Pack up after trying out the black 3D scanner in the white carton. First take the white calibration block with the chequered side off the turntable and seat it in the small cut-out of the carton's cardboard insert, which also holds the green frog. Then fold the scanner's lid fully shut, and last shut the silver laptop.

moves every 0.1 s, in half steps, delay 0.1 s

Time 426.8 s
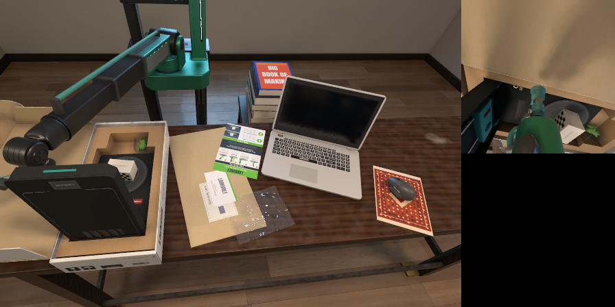C550 R386666340499600495443504582040e391622366

hold
R507498507500504500500
R518492521502508499500
R537486538502512499500
R552482555502518499500
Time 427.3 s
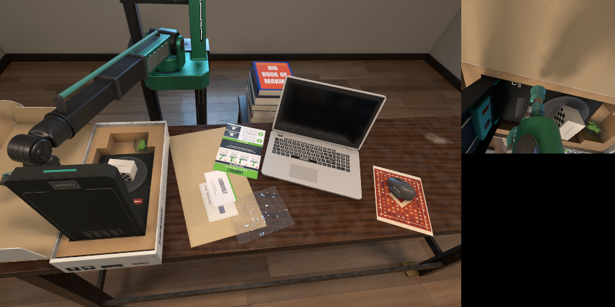C550 R388665343499600496447503585040e393621368

R561478565502524499500
R563476569504526500500
R565478568504526500500
R566476569503524498500
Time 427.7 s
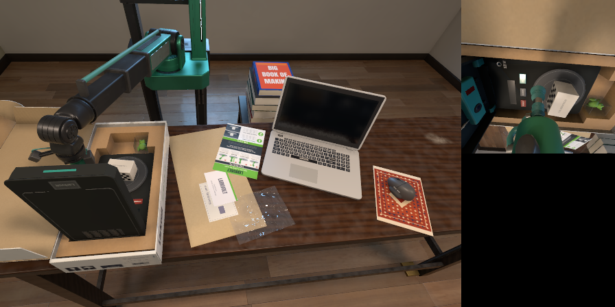C550 R402660357499600498463502593040e404618381

R563478569503524498500
R559480562503524498500
R543494544502516499500
R522512524502508499500
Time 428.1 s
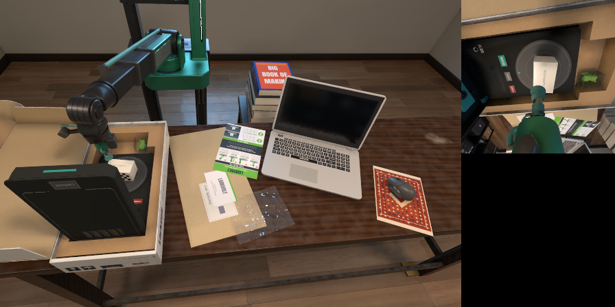C550 R415656371500600499480500598040e416614394

R507518507
hold
R500502500
hold
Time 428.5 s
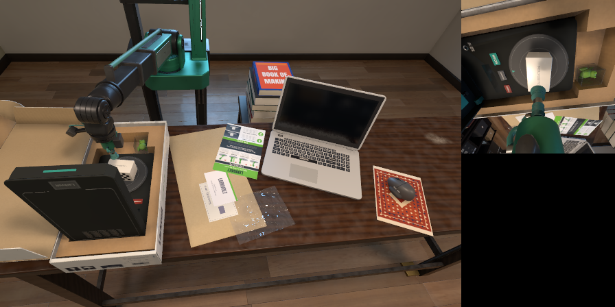C550 R417658373500600500482500598040e418616397

hold
R500504500500500500460
R500520500
R501536502
R501548502
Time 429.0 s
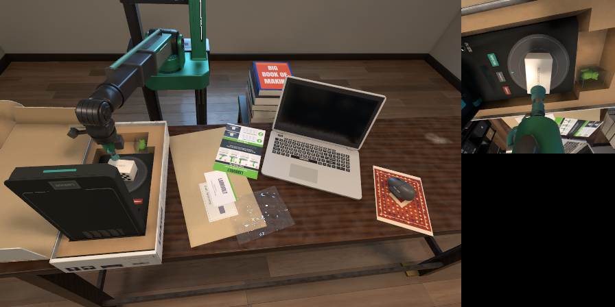C550 R417661373500600500482500598040e418618397

R501552502
R500536500
R500522500
R500510500
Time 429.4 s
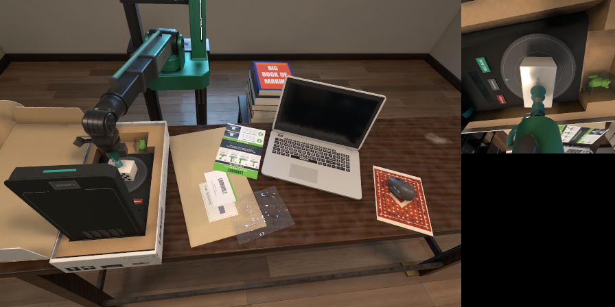C550 R417670373500600500482500598000e418626398

hold
hold
R500484500
R499464503
R496446519500498500500
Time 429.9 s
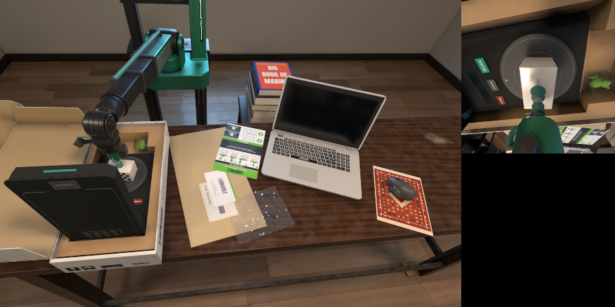C550 R417670373500600500482500598000e418626398

R490442537500496500500
R483458563500492500500
R476482584500490500500
R474496593500488500500
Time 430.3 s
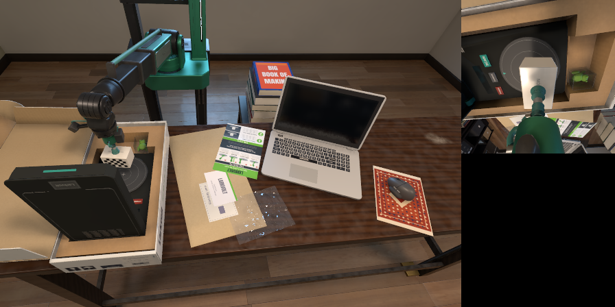C550 R415659381500600500478500598000e417617405

R474502593500488500500
R477504586501488502500
R479506578501490502500
R485514547500494500500
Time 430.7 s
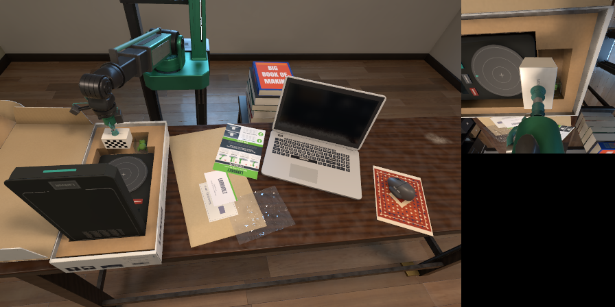C550 R409659401500600500470500595000e412618425

R492522522
R499516506
R500506500
R500500500
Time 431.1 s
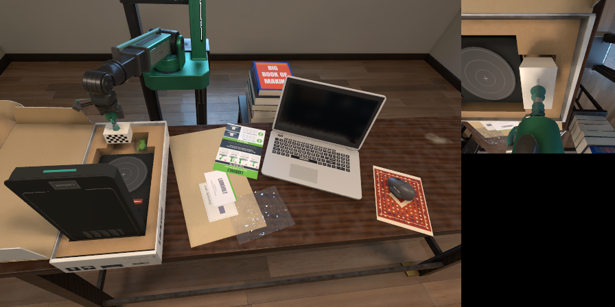C550 R407663408500600500467500594000e411621432

hold
hold
R500508500500498500500
R500516500
R499520498
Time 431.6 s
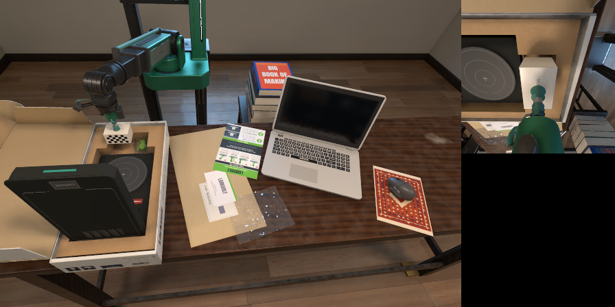C550 R407663408500600500467500594000e411621432

R500518500
R500518500
R500518500
R500518500
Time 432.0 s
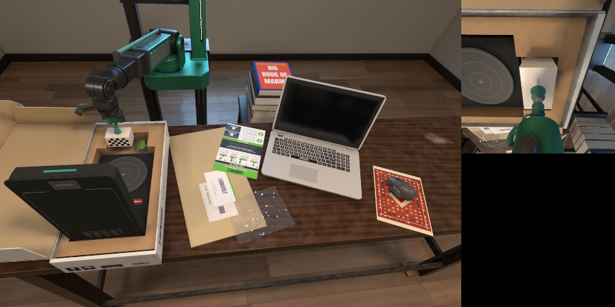C550 R407668408500600500466500594000e411625432

R500520500
R500520500
R500518500
R500516500
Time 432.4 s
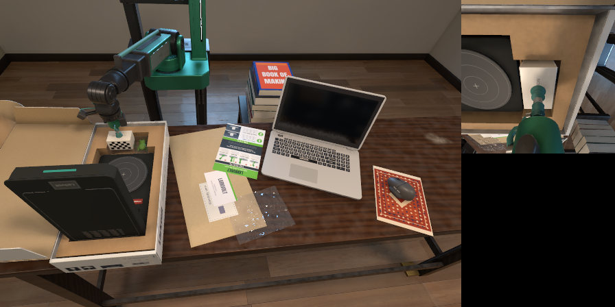C550 R407671408500600500466500594000e411629432

R500518500
R500518500
R500518500
R500516500
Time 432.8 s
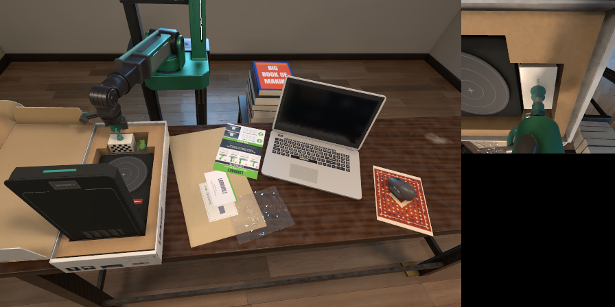C550 R407676408500600500466500594000e411632433

R500512500500500500530
hold
hold
hold
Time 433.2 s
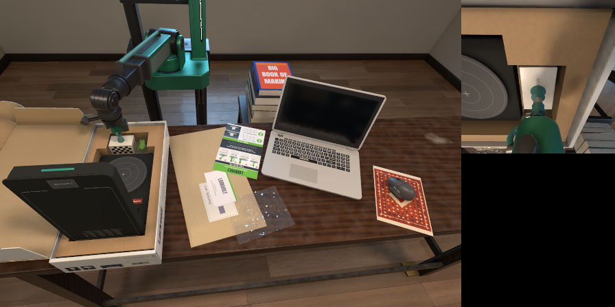C550 R407678408500600500466500594000e410634433

R500502500
hold
hold
hold
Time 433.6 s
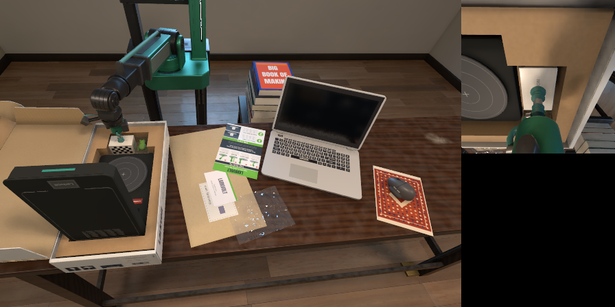C550 R407679408500600500466500594040e411634433

R500480500496500500500
R501458497488500500500
R503434486481500500500
R504420473476500499500
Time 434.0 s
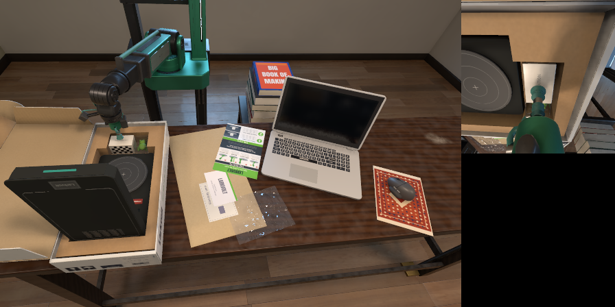C550 R407674408500600496466504594040e411631434

R507418452471500500500
R511424436469500501500
R513424428467500500500
R515424426467500500500
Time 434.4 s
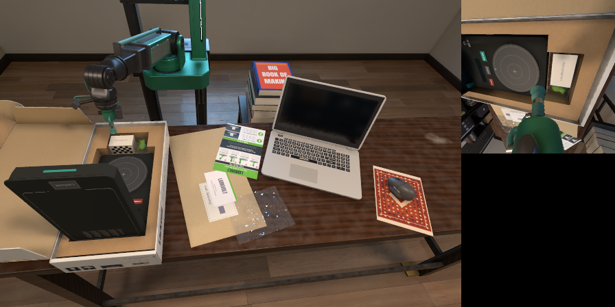C550 R409655396500596472466526591040e412617434

R514428429469500501500
R513426425469500501500
R513426425473500498500
R513426428477500498500
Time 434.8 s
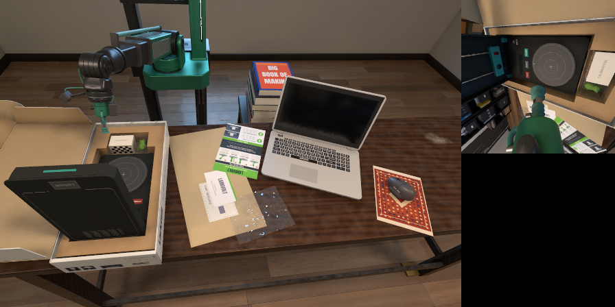C550 R412638380500587451466546582040e415606428

R513426428480500499500
R512426426484500498500
R513426428489500498500
R513428428491498497500
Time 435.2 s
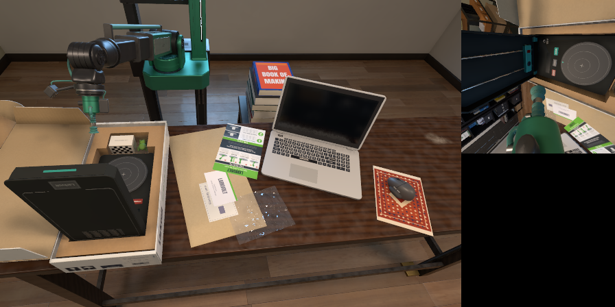C550 R415622364501580440467557576040e416595417

R515426426493498497500
R513426428498500497500
R512426426500500496500
R513428425500498496500
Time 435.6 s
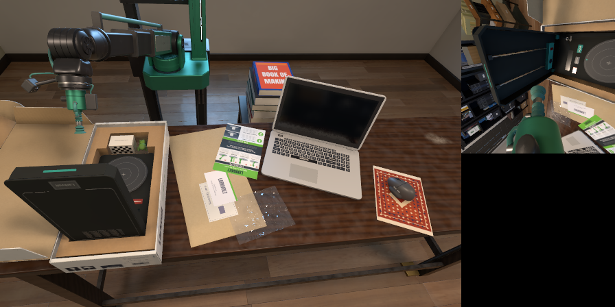C550 R418606348503578438468560573040e418581403

R514438422
R513452420501498497500
R510480420
R508502424502500499500
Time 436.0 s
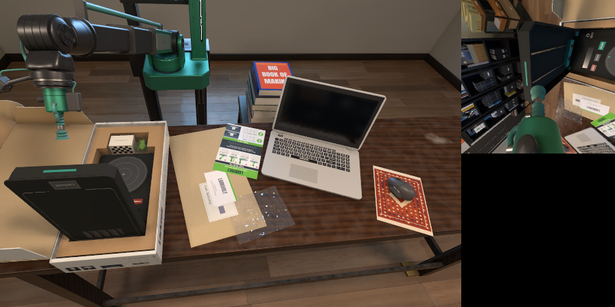C550 R421593331506578438469561573040e419568385

R507510441
R504510462
R501506483500500500500
R500502493
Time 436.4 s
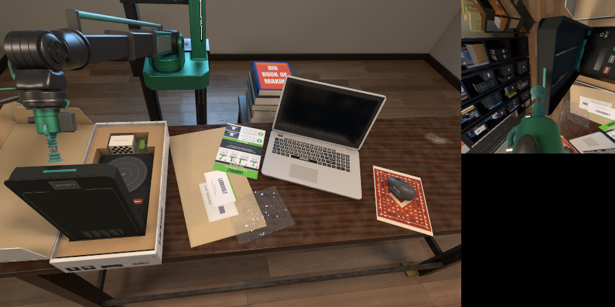C550 R423595319506579439469560574040e420568372

hold
hold
hold
R499514498
R499526498
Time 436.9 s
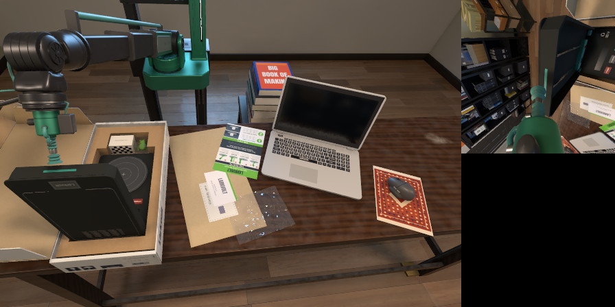C550 R423595319506579439469560574040e421568371

R498524501
R500516507
R499510520
R498508530
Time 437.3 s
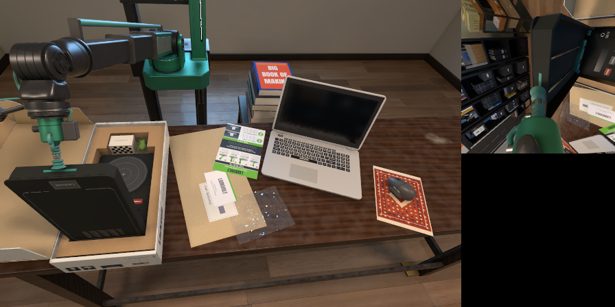C550 R422600319506579439469560574040e420572372

R495508548
R493512566
R493518578
R492524584
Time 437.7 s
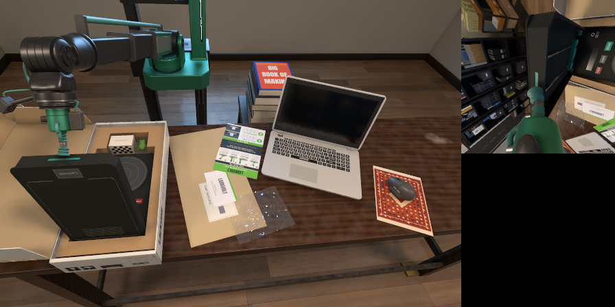C550 R421601329506579438469560574040e420574381

R493528581
R493534581
R493538578500500500500
R493542578
